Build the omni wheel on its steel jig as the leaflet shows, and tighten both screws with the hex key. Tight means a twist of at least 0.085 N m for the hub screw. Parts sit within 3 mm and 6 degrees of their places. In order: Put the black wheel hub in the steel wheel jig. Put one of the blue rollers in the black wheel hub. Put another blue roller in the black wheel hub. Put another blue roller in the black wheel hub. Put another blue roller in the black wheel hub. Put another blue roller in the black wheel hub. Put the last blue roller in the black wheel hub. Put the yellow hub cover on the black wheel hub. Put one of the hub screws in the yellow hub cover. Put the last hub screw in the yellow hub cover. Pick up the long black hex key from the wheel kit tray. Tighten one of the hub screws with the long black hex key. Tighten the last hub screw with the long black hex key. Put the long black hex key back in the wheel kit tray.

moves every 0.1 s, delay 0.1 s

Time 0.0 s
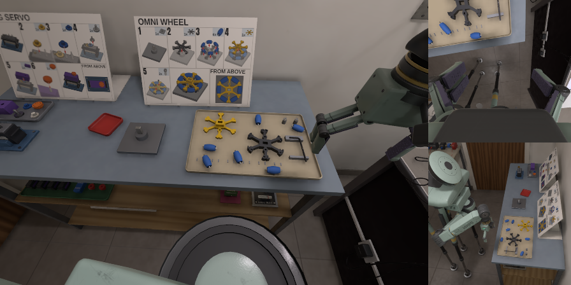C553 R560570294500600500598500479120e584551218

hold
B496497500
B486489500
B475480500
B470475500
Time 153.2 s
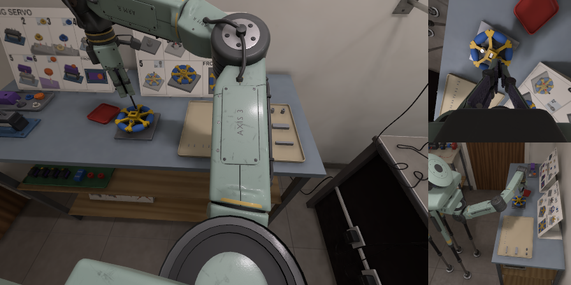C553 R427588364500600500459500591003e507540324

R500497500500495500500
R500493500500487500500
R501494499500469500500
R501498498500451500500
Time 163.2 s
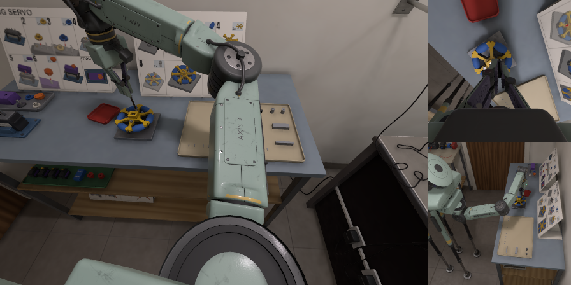C553 R427588365500600500566500575003e506552329

R502501502500558500500
R503501501500560500500
R503501501500561500500
R503501500500561500500e504488496
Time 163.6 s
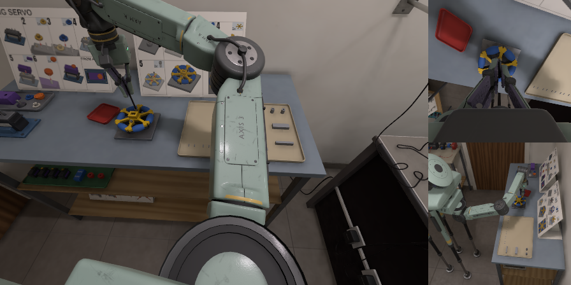C553 R429588365500600500600500500003e507550328

R503500499500561500500
R502500499500560500500
R502500498500561500500
R502501498500561500500
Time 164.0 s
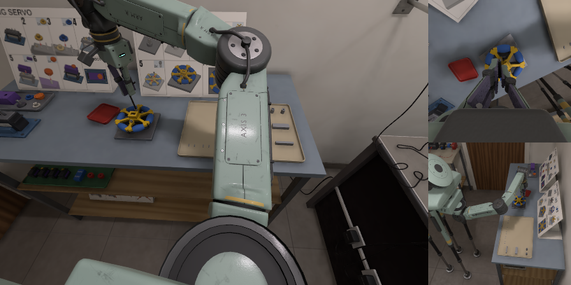C553 R430588365500600500564500423003e509545326

R501500497500562500500
R500500498500560499500
R500500498500560499500e499493497
R499500497500561500500e500498499
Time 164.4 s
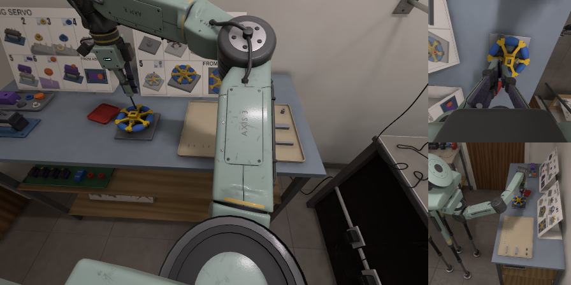C553 R430588364500600500482500402003e509541324

R499501498501561500500
R499501498500558500500e500501501
R499500499500545500500e501505502
R499500500500531500500
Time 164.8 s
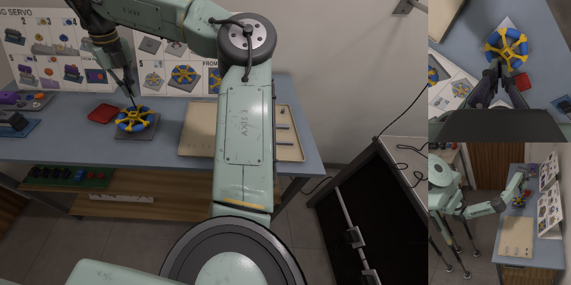C553 R429588363500600500417500444003e510541324

R499500500500522500500
R499500500501520500500
R499501500501520500500
R499500500500520500500
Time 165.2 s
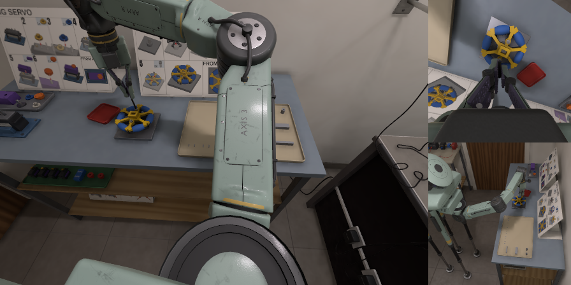C553 R429588363500600500404500472003e509539324

R499500500500520500500e499504502
R499500500501520499500e499509504
R499500500501520500500
R499500501500520500500
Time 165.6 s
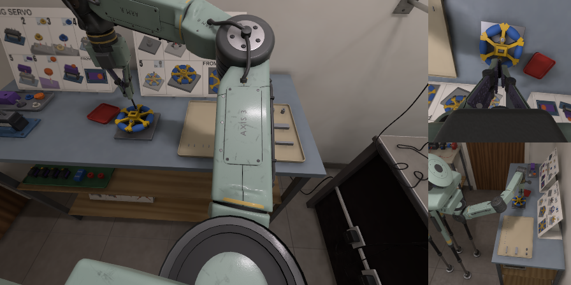C553 R429588363500600500400500501003e509541324

R499500501500520500500
R499500500500520500500
R499500500501520500500
R499500500501520500500
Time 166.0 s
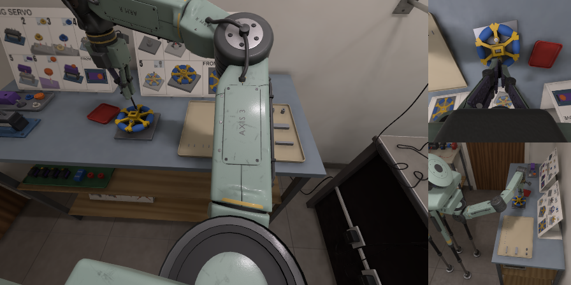C553 R428588363500600500405500530003e508539324

R499500501500520500500e500506502
R499500501500520500500
R500500501500521500500e500505502
R499500501500523500500
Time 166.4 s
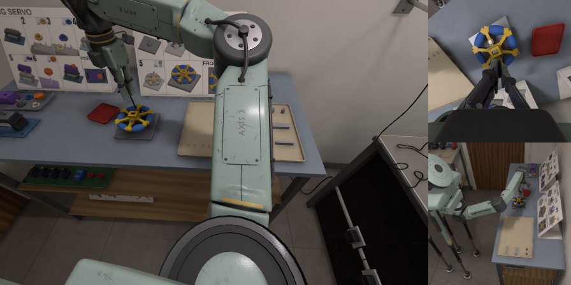C553 R428588363500600500420500560003e508541324

R499500501500536500500
R499501502501546500500e499499500
R499501501501535500500
R500500501500515500500e500505502
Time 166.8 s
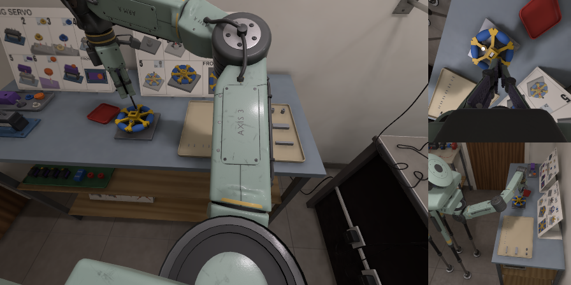C553 R427588363500600500457500590003e507540324

hold
hold
R500497500501495500500
R500493500501487500500
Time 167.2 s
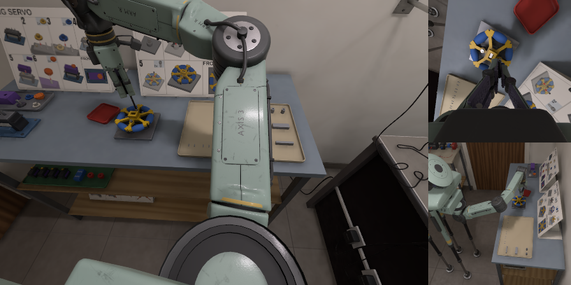C553 R427587363500600500454500589003e507541325

R501493499500468500500
R501498498500451500500
R502501498500442499500
R503500499500440499500
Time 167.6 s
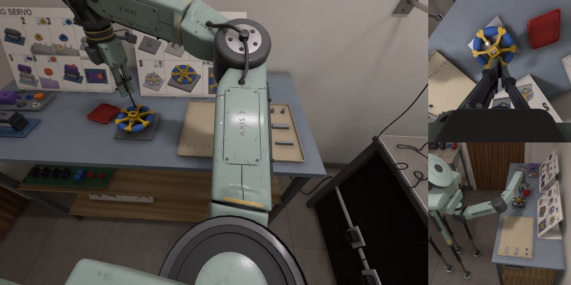C553 R428586363500600501413500549003e508543325

R503500499499439500500
R503500500499439500500
R502500501500440500500
R502500501500440500500
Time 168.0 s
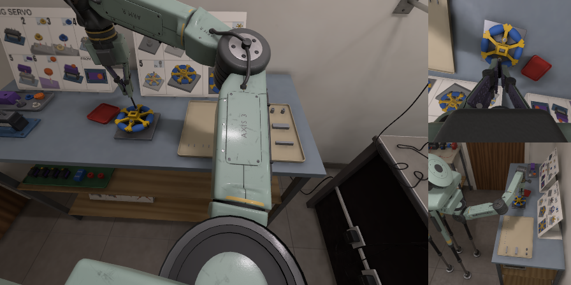C553 R429586363500600500407500464003e509547327

R502501501500439500500
R502501502500439500500e501504501
R501500503500439500500e500500500
R501499503500439500500
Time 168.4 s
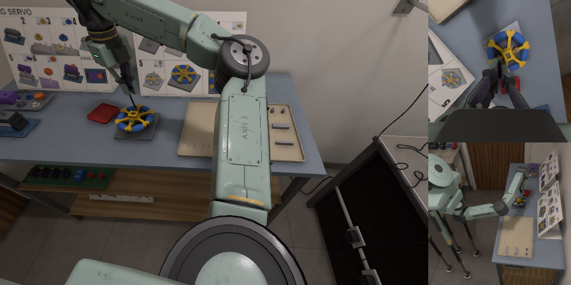C553 R430586364500600500467500405003e509549327

R500500503500439500500
R500501503500439500500e499499500
R499501502500439500500e498495499
R498499502500439500500
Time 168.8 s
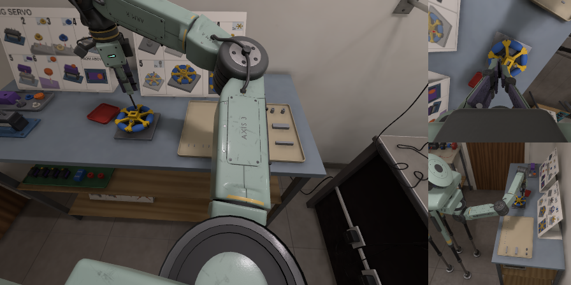C553 R430586365500600500552500415003e508549328

R497500501500439500500
R497500502500440500500e497499500
R498500501500439500500e498495499
R498499500500439500500
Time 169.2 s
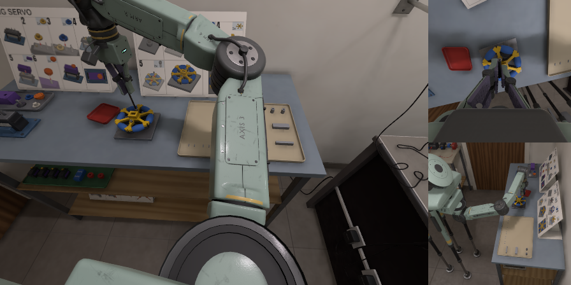C553 R429586366500600500599500485003e507550328

R497500499500438500500
R497501499500439500500
R498501499500439500500
R498500498500442500500
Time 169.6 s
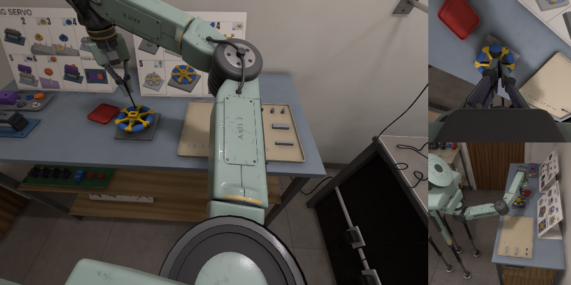C553 R428587365500600500574500567003e506552329

R499500499500464500500
R499500499500486500500
hold
hold
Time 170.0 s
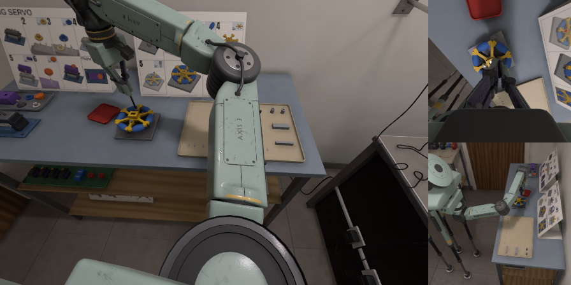C553 R427587365500600500549500587003e505553329

R500502500500501500500
R500504500500503500500
R501504500500504500500
R501503501500509500500
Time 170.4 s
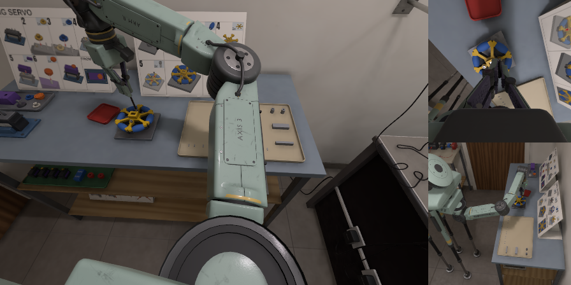C553 R427588365500600500552500585003e506554329

R501502501500528500500
R501501502500548500500
R502500502500558500500
R503500501500561500500
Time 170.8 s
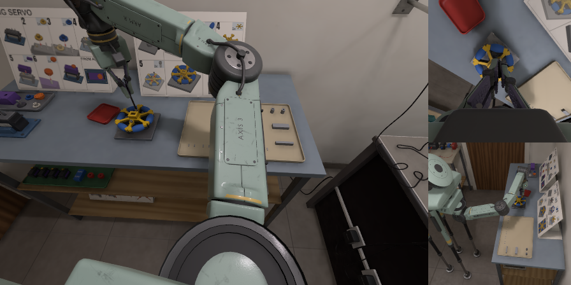C553 R428588365500600500594500533003e506552329

R503500500500561500500
R503500500500562500500
R502500499500561500500
R502500499500561500500
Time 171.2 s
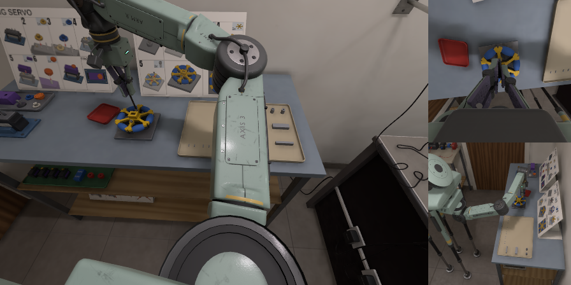C553 R429588365500600500590500457003e508549327

R502500498500561500500
R502500498500562500500
R501500498500562500500
R501500497500561500500
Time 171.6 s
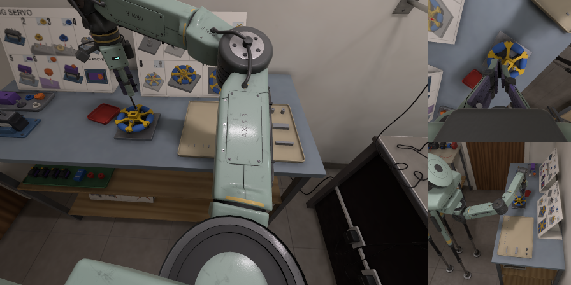C553 R430588364500600500526500403003e510545326

R500500497500562500500
R499500497500560499500
R498500498500561499500e498494497
R498500498500559500500e499498499
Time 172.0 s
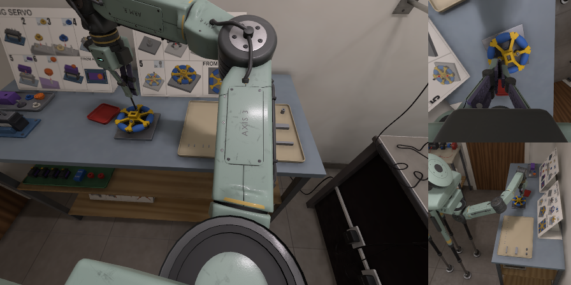C553 R430588363500600500442500418003e509540324

R499500499501546500500
R499500499501530500500
R499500500500522500500e500500500
R499500500500520500500e500507503
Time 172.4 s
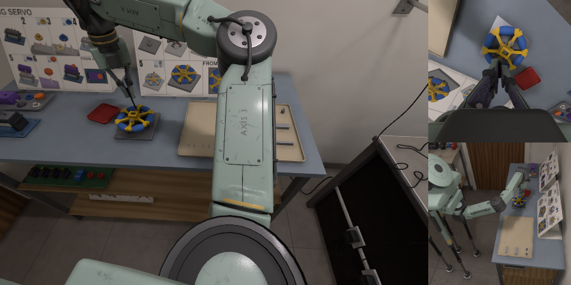C553 R429588363500600500408500461003e509539324

R499500500500521500500
R499500500500523500500e500502501
R499500500500536500500
R498500500501548500500e499498499
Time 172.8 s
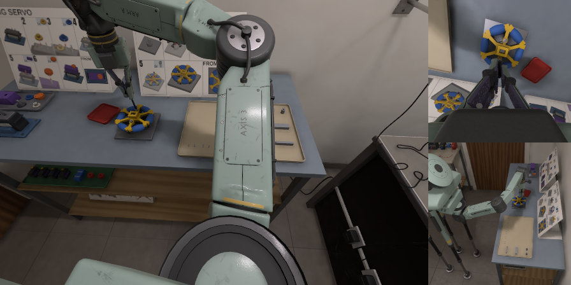C553 R429588363500600500400500504003e509541324

R498500500501543500500e499503501
R499500501500531500500
R499500501500522500500
R499500501500520500500
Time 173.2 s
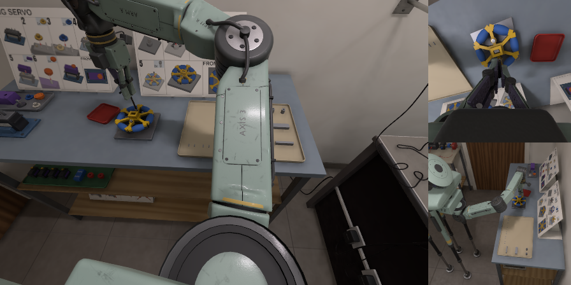C553 R428588363500600500410500544003e508541324

R499500501501520500500
R499500501501522500500
R499500501501536500500e499505502
R499500502500547500500
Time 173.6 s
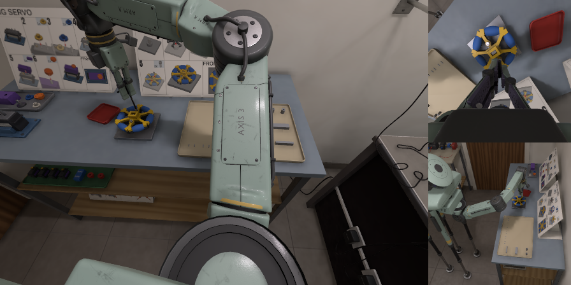C553 R428588363500600500440500580003e508540324

R499500502500535500500
hold
R500500500501502500500
hold
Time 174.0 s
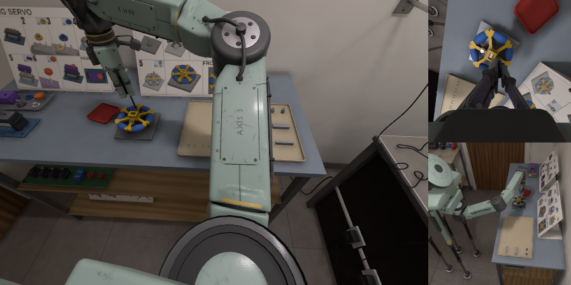C553 R427588363500600500459500591003e507539324

R500500500500499500500
R500496500500495500500
R500493500500488500500
R501494499500469500500
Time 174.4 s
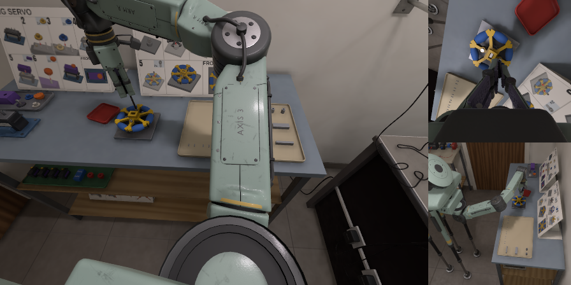C553 R427586364500600500447500585003e507539324

R502498498500450500500
R502500498500442500500
R503501499500439500500
R503500499500439500500
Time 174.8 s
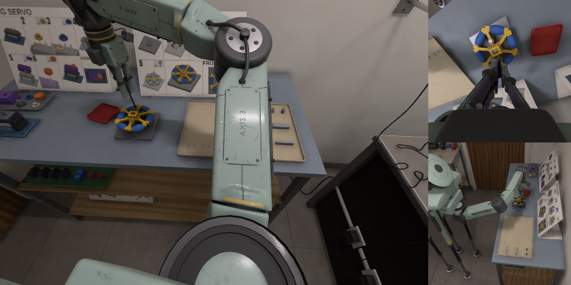C553 R428586363500600500404500529003e508543325

R503500500500439500500
R503500501500438499500
R502501501500439500500e500513505
R502501502500439500500
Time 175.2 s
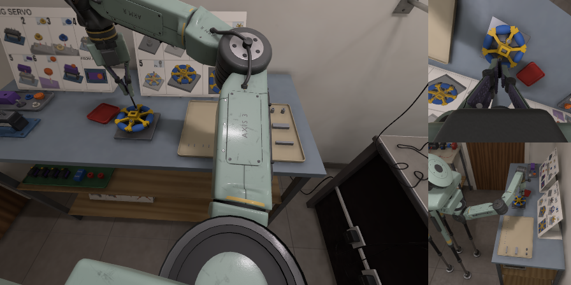C553 R429586363500600500416500445003e509548327

R502500502500439500500
R501499502500440499500e499500500
R500500502500440500500e500497499
R500500503500439500500
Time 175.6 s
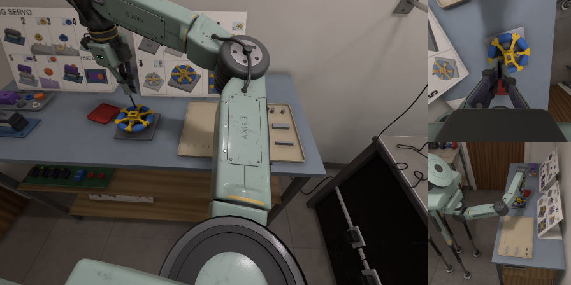C553 R430586364500600500490500401003e509549328

R500500503500440500500
R499500503500438500500e498499500
R498501502500438500500
R498500502500439500500e497500500
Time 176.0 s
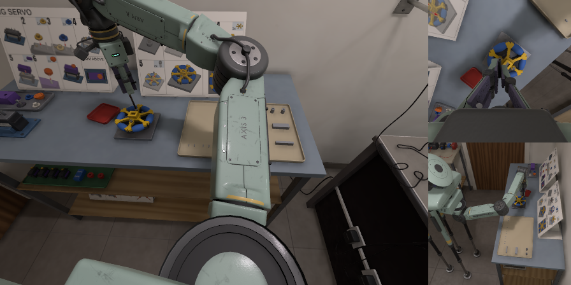C553 R430586365500600500569500428003e508550328

R497500501500439500500
R497500501500440500500e498497499
R497500500500439500500
R498500500500440500500e498499500
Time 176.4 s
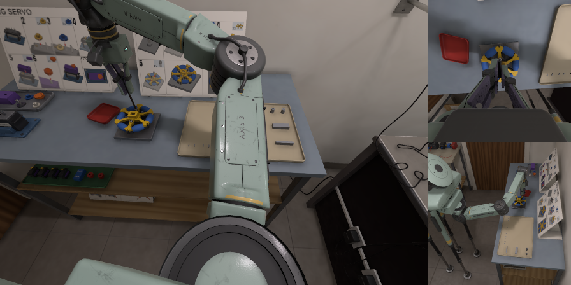C553 R428586365500600500600500508003e507550328

R497501499500440500500
R498500498500439500500
R498500498500443500500
R499500499500463500500
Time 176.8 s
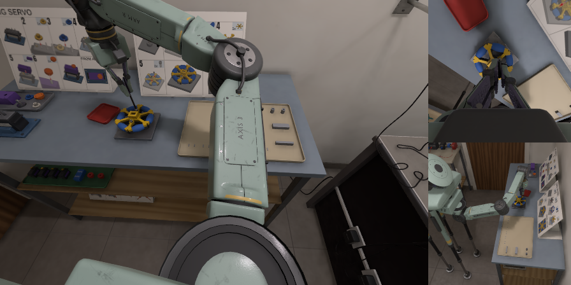C553 R427587365500600500553500585003e506552328

hold
R500500500500498500500
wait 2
R500502500500501500500
R500503500500503500500
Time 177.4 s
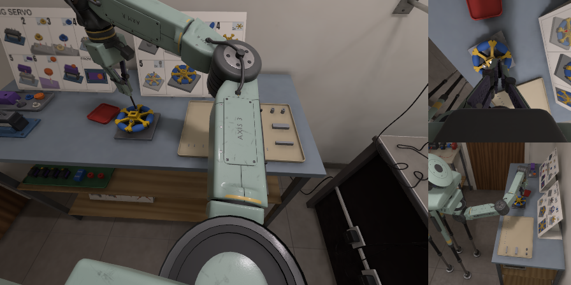C553 R427587365500600500549500587003e506552329

R500504500500504500500
R500503500500509500500
R501502501500528500500
R502501502500548500500
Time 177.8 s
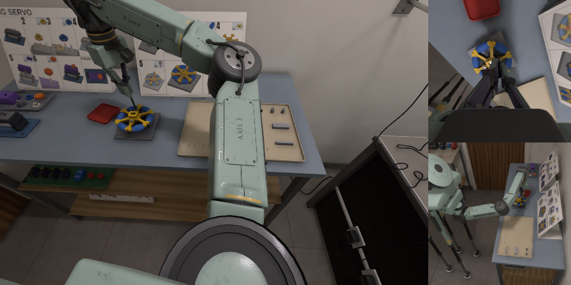C553 R427588365500600500559500581003e506552329

R502501502500558500500
R503501501500561500500
R503501501500562500500
R503501500500560500500
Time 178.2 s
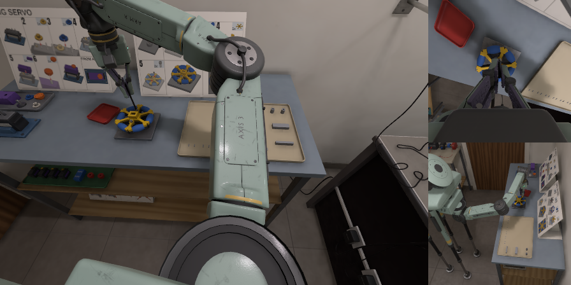C553 R428588365500600500599500511003e508549328

R502501499500561499500
R502501499500561499500
R502501498500562500500
R502501498501562500500
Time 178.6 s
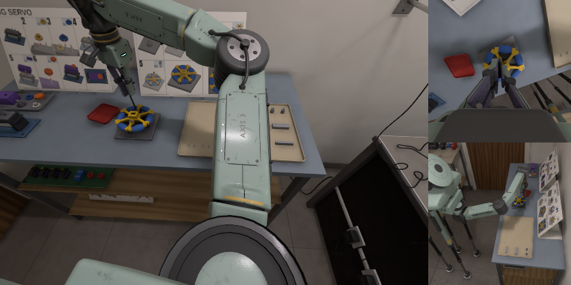C553 R430588365500600500564500423003e509545326

R501500498500561500500
R500500498500560500500
R500500498500561500500
R499500497501561500500e501494497
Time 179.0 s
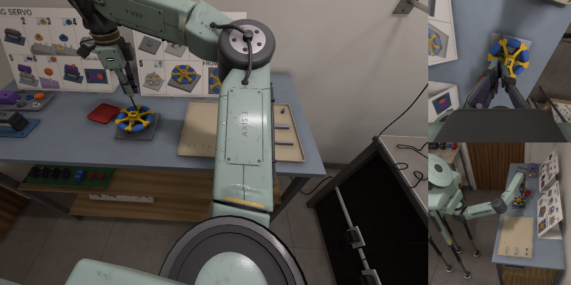C553 R430588364500600500482500402003e510541324

R499501498500561500500e500499500
R499501498500559500500
R499501499500544500500e499501501
R499500499500531499500e499507503
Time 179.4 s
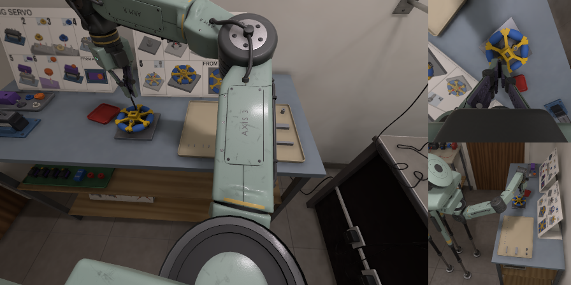C553 R429589363500600500417500444003e510540324

R499500500500522499500
R499501500500520500500
R499501500501520500500
R499501500500523500500
